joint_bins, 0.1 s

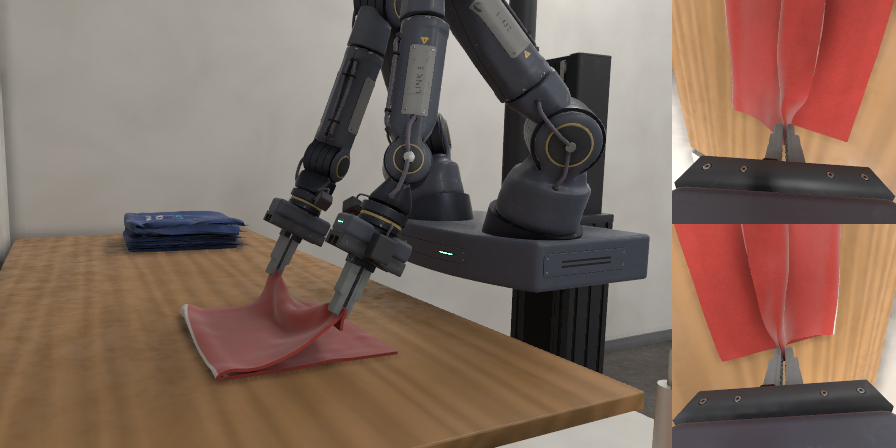R joints -50 57 -39 125 -10 -11 -54, 444 -98 875, 46 0 -89, 89 0 46, 4. L joints -34 50 -40 128 -23 -17 -59, 447 184 874, 46 -1 -89, -89 1 -46, 4. Torso joints 569. Base. Camera 795 895 1086, -43 -90 -12, -90 43 1

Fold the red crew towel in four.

125 135 128 133 133 116 129 0 126 136 126 133 134 113 127 0 128 128 128 128
